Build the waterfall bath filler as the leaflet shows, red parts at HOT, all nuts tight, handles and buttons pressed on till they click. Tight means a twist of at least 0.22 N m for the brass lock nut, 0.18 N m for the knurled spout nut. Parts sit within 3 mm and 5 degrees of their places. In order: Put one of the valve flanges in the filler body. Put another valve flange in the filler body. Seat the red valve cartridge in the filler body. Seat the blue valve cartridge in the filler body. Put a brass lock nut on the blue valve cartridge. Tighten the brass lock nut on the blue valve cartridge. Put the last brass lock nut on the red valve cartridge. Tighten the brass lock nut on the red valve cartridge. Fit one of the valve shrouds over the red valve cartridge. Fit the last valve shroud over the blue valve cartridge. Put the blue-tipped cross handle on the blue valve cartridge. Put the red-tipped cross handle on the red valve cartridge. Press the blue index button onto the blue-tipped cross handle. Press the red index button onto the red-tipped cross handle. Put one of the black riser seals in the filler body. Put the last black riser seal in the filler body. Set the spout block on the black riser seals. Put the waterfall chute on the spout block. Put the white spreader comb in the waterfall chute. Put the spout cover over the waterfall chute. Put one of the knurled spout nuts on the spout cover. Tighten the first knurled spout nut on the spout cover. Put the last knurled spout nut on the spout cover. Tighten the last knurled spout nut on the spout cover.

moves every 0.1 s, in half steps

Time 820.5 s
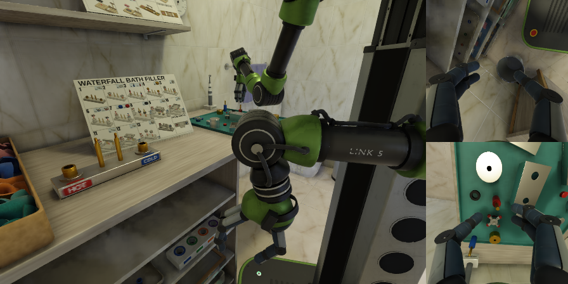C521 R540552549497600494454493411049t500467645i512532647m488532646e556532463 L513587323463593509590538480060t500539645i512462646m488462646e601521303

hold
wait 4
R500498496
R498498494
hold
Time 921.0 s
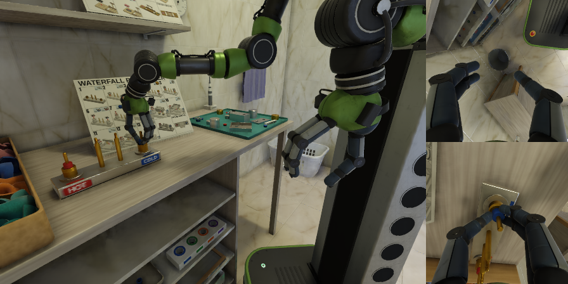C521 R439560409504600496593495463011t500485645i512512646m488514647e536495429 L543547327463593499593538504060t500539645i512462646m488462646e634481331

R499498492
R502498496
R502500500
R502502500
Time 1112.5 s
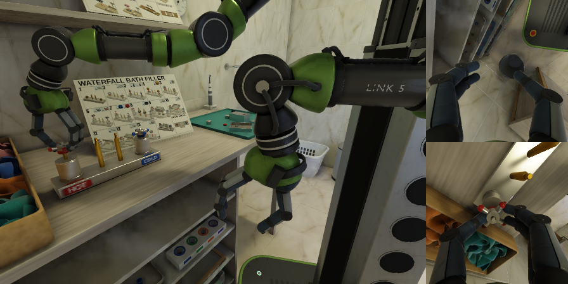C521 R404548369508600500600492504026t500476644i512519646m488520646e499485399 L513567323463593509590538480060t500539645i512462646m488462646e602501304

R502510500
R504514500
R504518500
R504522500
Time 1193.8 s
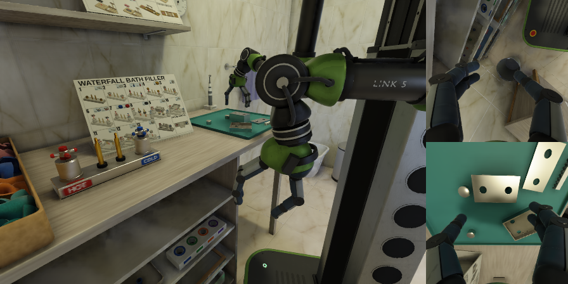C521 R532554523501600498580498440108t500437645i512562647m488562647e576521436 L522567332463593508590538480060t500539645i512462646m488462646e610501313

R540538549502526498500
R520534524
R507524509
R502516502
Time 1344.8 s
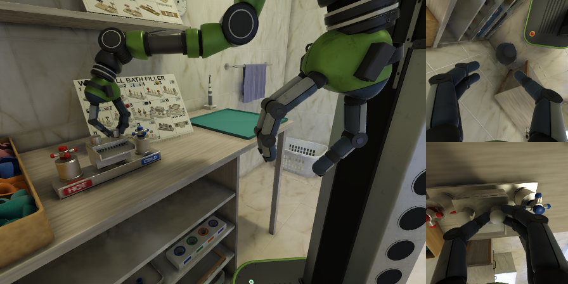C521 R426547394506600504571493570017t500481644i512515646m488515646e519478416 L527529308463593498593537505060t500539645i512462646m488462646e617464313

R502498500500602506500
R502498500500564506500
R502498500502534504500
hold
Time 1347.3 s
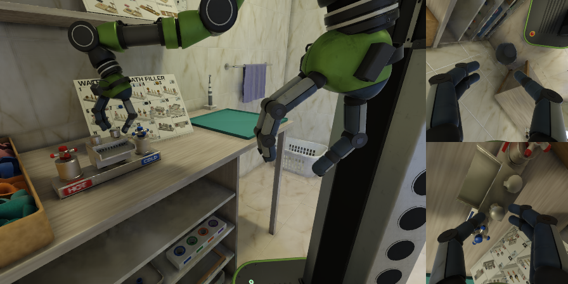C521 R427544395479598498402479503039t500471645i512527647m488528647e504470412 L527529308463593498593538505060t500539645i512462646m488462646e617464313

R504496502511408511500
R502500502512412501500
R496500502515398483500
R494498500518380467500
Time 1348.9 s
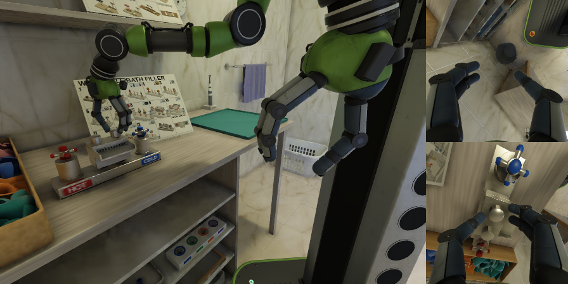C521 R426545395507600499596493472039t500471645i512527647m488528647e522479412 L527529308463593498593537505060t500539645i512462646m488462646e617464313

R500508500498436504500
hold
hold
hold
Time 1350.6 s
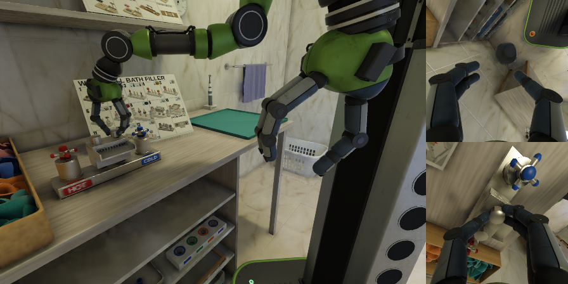C521 R426547395505600500600495496019t500480645i512516646m488517647e524480413 L527529308463593498593538505060t500539645i512462646m488462646e617464313

R502500502500544500500t500529485i500480491m500479491
R504498502500582500500
R506498502500614500500i500479491m500478491
R506498502502638500500t500526487i500480491
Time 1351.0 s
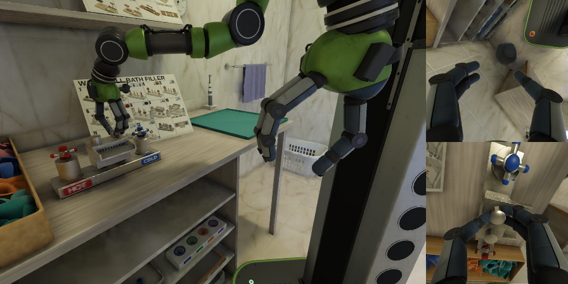C521 R426547395506600497588493453017t500482644i512515646m488516646e522479412 L527529308463593498593537505060t500539645i512462646m488462646e617464313

R506498502502648500500
R506498502504652500500
R506498502504652500500
R506498502504652500500
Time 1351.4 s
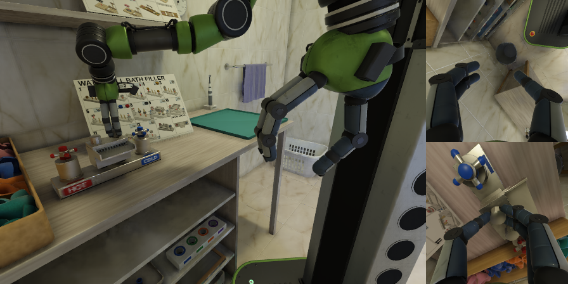C521 R426547395501600494524494403017t500482644i512515646m488516646e512474407 L527529308462593498593538505060t500539645i512462646m488462646e617464313

R506498502502652500500
R506498502502652498500
R506498500502650498500
R506496500502650498500
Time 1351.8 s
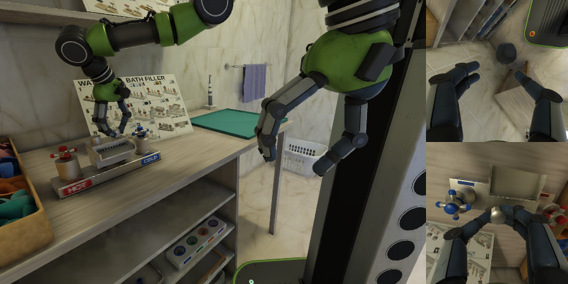C521 R426547395496600495444494417017t500482644i512516646m488517646e500467405 L527529308462593498593538505060t500539645i512462646m488462646e617464313

R506496500500650498500
R506498500500652498500
R504498500500652498500
R504498500500652498500
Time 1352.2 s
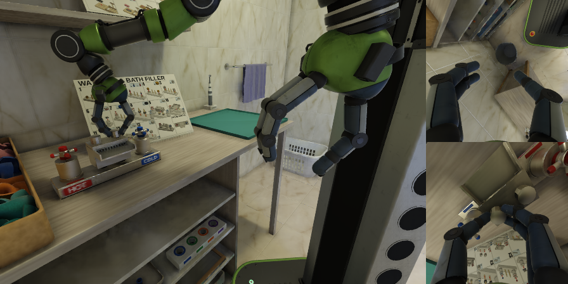C521 R426547394494600500401494486017t500482644i512516646m488517647e493462407 L527529308463593498593538505060t500539645i512462646m488462646e617464313

R504498500498650498500
R504498500498652498500
R504498500498652498500
R502498500498652500500
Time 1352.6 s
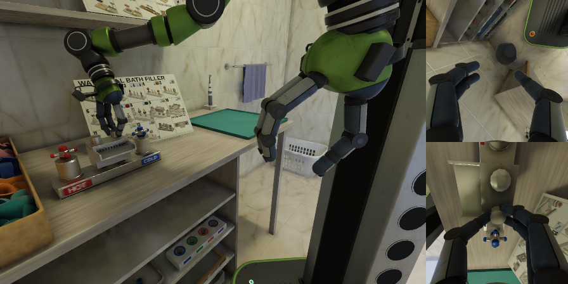C521 R426547394496600505423494564017t500482644i512516646m488517647e496465412 L527529308463593498593537505060t500539645i512462646m488462646e617464313

R502498502498652500500
R502498502498652502500
R502498502498652502500
R504498502498654502500
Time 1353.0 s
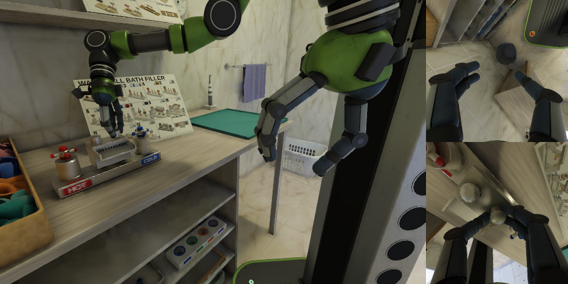C521 R426547394501600506496494600017t500482644i512516646m488516647e508473416 L527529308463593498593537505060t500539645i512462646m488462646e617464313

R504498502498654504500
R504498502500652504500
R504498504500648504500
R504496502500628504500
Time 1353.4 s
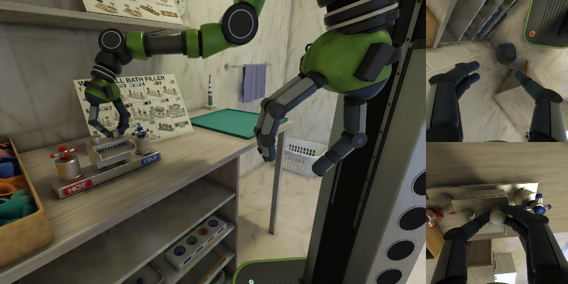C521 R426547394506600504571493570017t500481644i512515646m488516646e519478416 L527529308463593498593537505060t500539645i512462646m488462646e617464313

R504496502500602506500
R502496500500566506500
hold
hold
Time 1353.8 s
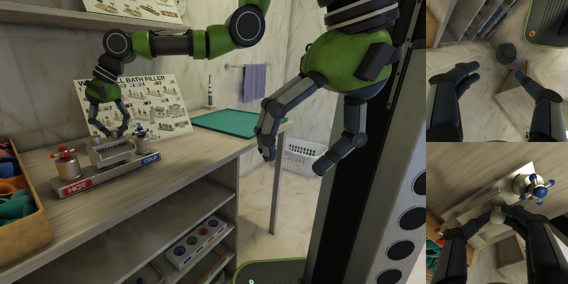C521 R426547394505600501592495540017t500481644i512515646m488516646e523479415 L527529308463593498593538505060t500539645i512462646m488462646e617464313

hold
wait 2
R502494500t500514495i500490496m500489495
R502490500502494500500t500499500i500499500m500499500
R502484498502476502500t500499500i500501500m500501500
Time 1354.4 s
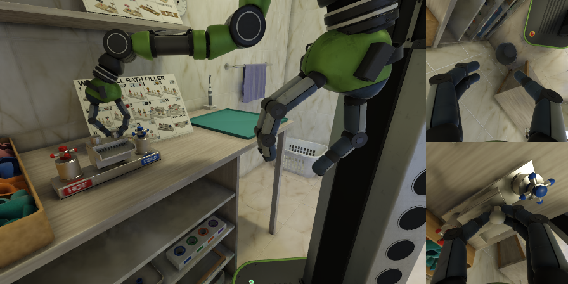C521 R426547394505600501592495539018t500481645i512515646m488516646e524480415 L527529308463593498593537505060t500539645i512462646m488462646e617464313

R502476498502450502500t500498500i500503500m500503500
R502478498502414502500t500498500i500504500m500504500
R502486500502382502500t500493500i500509500m500510500
R502494500500362500500t500491500i500509500
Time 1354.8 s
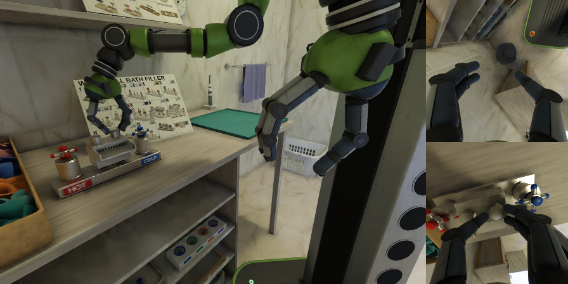C521 R426544394505600504576494565025t500477645i512519646m488519647e521479416 L527529308462593498593538505060t500539645i512462646m488462646e617464313

R500496500498352500500t500494500m500507500
R500496498496350500500t500499500
R500496498496348500500
R502496498496348500500
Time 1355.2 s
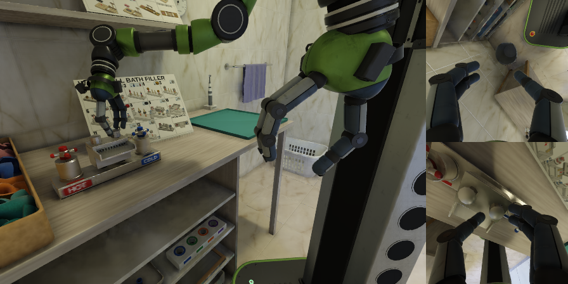C521 R426544394500600506495494600040t500471645i512527646m488527647e511474416 L527529308463593498593538505060t500539645i512462646m488462646e617464313

R504496500498348500500
R506496500498348498500
R506498500502350500500
R508498503507352517500
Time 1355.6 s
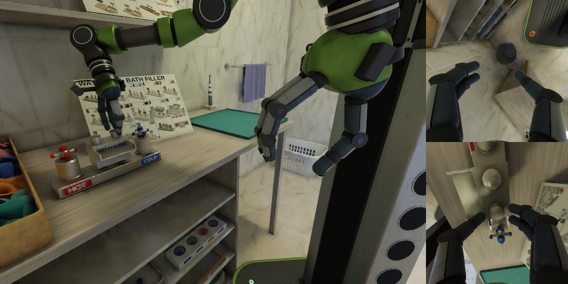C521 R426544394495600503423494563039t500471645i512528646m488528647e499467413 L527529308462593498593538505060t500539645i512462646m488462646e617464313

R510498503508358533500
R510498503508374531500
R510498503508392521500
R504498502511408509500
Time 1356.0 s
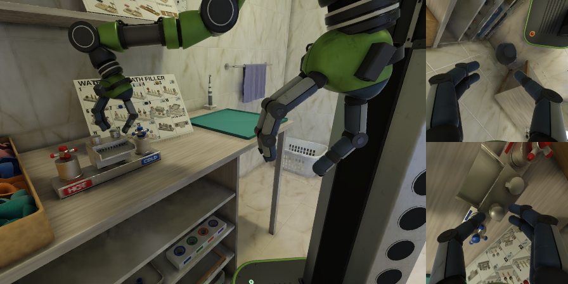C521 R427544395479598497402479496039t500471645i512528646m488528647e505471411 L527529308462593498593538505060t500539645i512462646m488462646e617464313

R502500502512412501500
R496498502513398483500
R494498500518380469500
R494496500518364471500
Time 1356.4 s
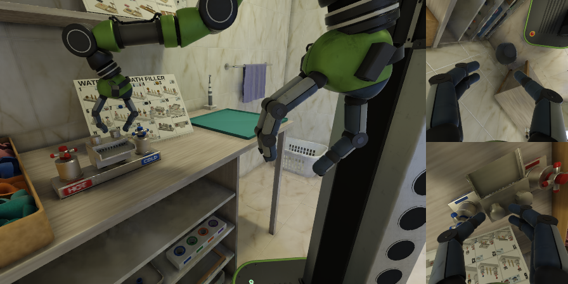C521 R426544395486599493419485443039t500471645i512528646m488528647e502468408 L527529308463593498593538505060t500539645i512462646m488462646e617464313

R498496500513356481500
R502496502509352493500
R504496502504350498500
R504498502502348500500
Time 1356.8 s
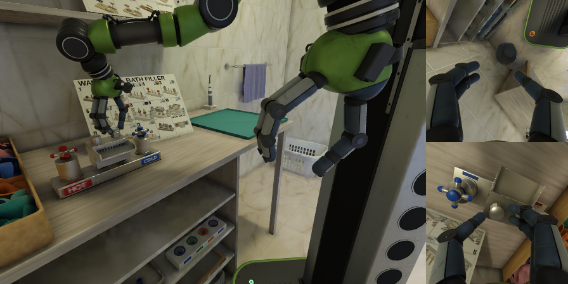C521 R426544395499600494484494401039t500471645i512528646m488528647e504470405 L527529308463593498593538505060t500539645i512462646m488462646e617464313

R502498502502348500500
R500498502502348502500
R500500500502348502500
R500502500500350504500
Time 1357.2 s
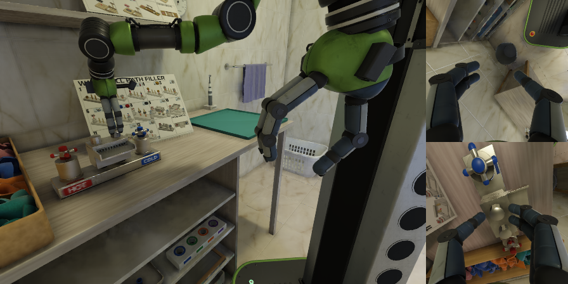C521 R426544395504600495555494417039t500471645i512528646m488528647e516476409 L527529308462593498593538505060t500539645i512462646m488462646e617464313

R500504500500354504500
R500508500498374504500
R500510500498400504500
R500508500498436504500
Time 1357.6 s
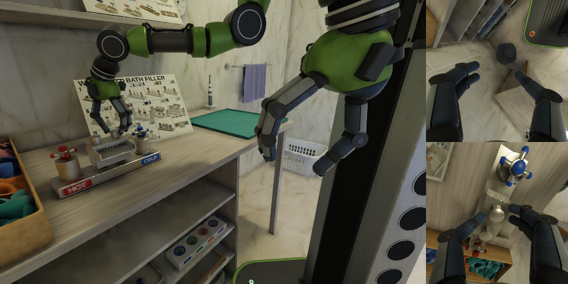C521 R426546394507600500599494485039t500471645i512528646m488528647e523479412 L527529308463593498593538505060t500539645i512462646m488462646e617464313

hold
hold
hold
hold
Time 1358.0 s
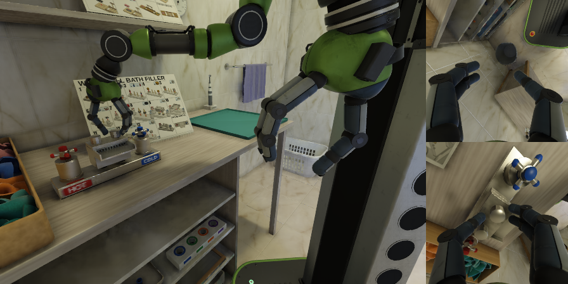C521 R425546394505600500600495499039t500471645i512528646m488528647e524479413 L527529308463593498593538505060t500539645i512462646m488462646e617464313

hold
R502502500t500504500i500496500m500495500
R502504500
R502504500t500504500i500496500m500495500
R502502500500502500500t500504500i500496500m500495500
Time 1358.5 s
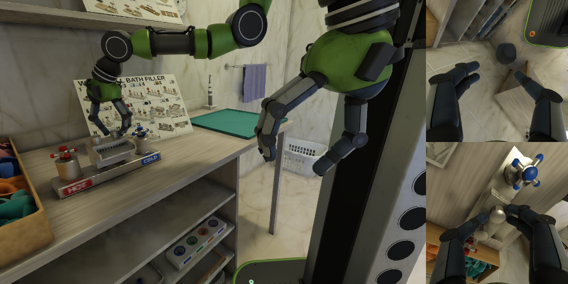C521 R425547394505600500600495499032t500475645i512524646m488523647e524479413 L527529308463593498593538505060t500539645i512462646m488462646e617464313

Rt500504500i500496500m500495500
Rt500504500i500496500m500495500
R502500500500502500500t500504500i500496500m500495500
Rt500504500i500496500m500495500
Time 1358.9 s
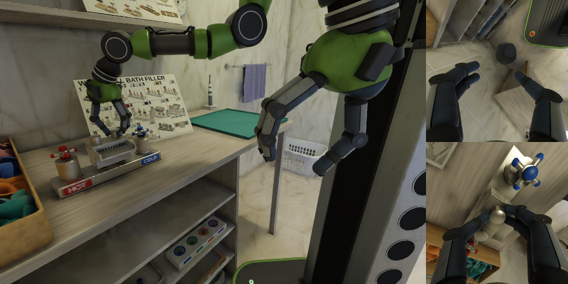C521 R425547394505600500600495498022t500480645i512519646m488518647e524479413 L527529308463593498593538505060t500539645i512462646m488462646e617464313

R502498500500502500500t500499500i500496500m500499499
R502498502500506500500t500501500i500501500m500498499
R502498502500522500500t500511496i500493498m500491497
R502500502500546500500t500522491i500485495m500483494
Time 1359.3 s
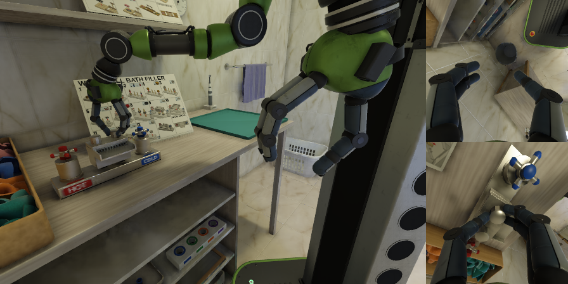C521 R425547394505600499599494491019t500481645i512517646m488517647e524479413 L527529308463593498593538505060t500539645i512462646m488462646e617464313

R504500502500582500500t500528486i500479491m500477490
R504498502500614500500
R504498502502636500500
R506498502502646500500
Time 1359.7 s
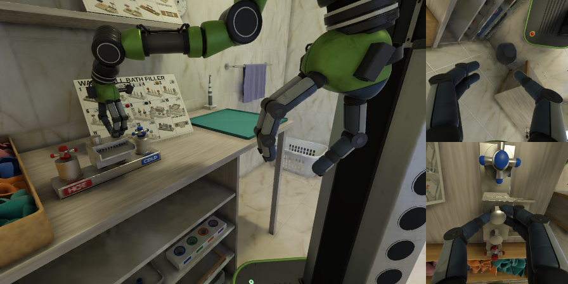C521 R426547395505600496577493436017t500482644i512516646m488516646e520478410 L527529308463593498593537505060t500539645i512462646m488462646e617464313

R506498502504650500500
R506498502504652500500
R506498502504652500500
R506498500502652500500
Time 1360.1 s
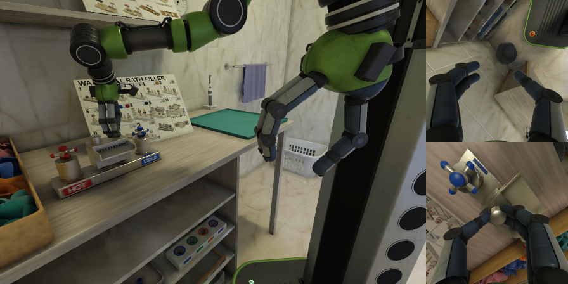C521 R426547395500600494504494400017t500482644i512516646m488516646e509472406 L527529308462593498593538505060t500539645i512462646m488462646e617464313

R506498500502652498500
R506498500502652498500
R506496500500652498500
R506496500500650498500
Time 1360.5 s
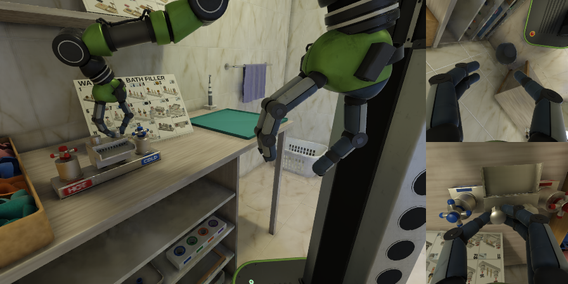C521 R426547395495600496428494431017t500482644i512516646m488516646e497465405 L527529308462593498593538505060t500539645i512462646m488462646e617464313

R504496500500650498500
R504496498500650496500
R504498498500652498500
R504498498498652498500
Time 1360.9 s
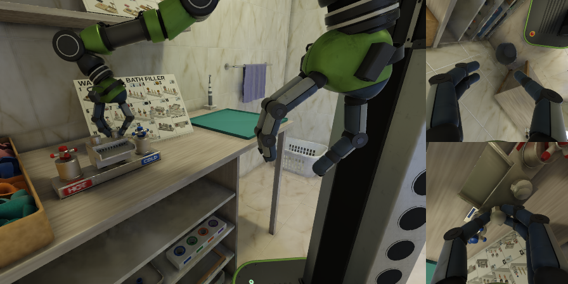C521 R426547394494600500400494496017t500482644i512516646m488516646e492461408 L527529308463593498593538505060t500539645i512462646m488462646e617464313

R502498498498652498500
R502498500498652500500
R502498500498652500500
R502498500498652500500
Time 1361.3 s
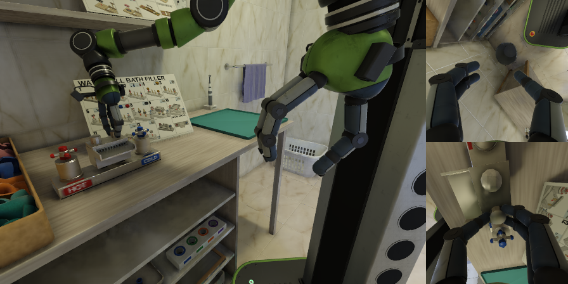C521 R426547394497600505438494579017t500482644i512516646m488516646e499467414 L527529308463593498593537505060t500539645i512462646m488462646e617464313

R502498500498652500500
R502498500498652502500
R502498500498652502500
R502498502498652502500
